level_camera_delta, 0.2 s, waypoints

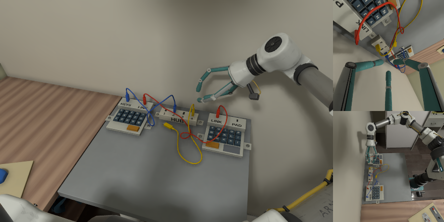R 116 518 663, -63 72 28, -77 -58 -25, 30, tips 0 -22 200, 19 10 200, -18 10 199. Base. Camera 673, -1 67 75, 100 2 0

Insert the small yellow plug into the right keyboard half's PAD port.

R483495496538460487501t500500500i500500500m500500500 B500500500
